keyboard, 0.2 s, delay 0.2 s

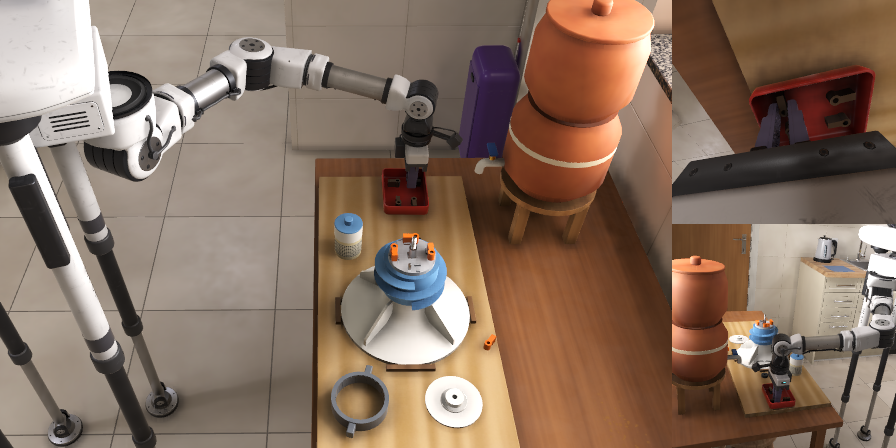R 180 1039 1159, -1 100 0, 0 0 -100, 12. Camera 1078, 0 72 70, 100 -1 0

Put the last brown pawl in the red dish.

> z15
